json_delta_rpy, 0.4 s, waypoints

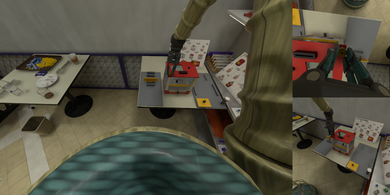R 735 -179 269, 0 0 -100, 20 98 0, 23. Base. Camera 123 1 767, 58 1 -81, 1 -100 0

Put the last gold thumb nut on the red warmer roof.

{"arm": {"position": {"x": -0.9, "y": -0.2, "z": -4.0}, "rotation": {"roll": -0.1, "pitch": 0.1, "yaw": 0.0}, "grip": 0.00}, "base": {"forward": -0.1, "left": 0.0, "turn_left": 0.0}}
